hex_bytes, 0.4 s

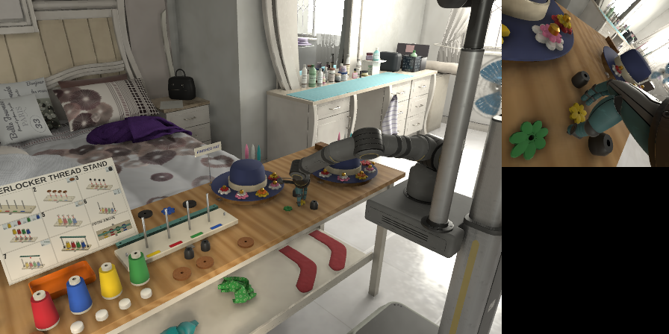R 193 769 1390, 0 100 0, 36 0 93, 50, tips 13 8 105, 20 71 105, 5 71 105. Base. Camera 784, -1 40 92, 100 2 0

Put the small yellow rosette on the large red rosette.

7FF7F980A8008008006677FF81D8008007DF8008007D7800800800800
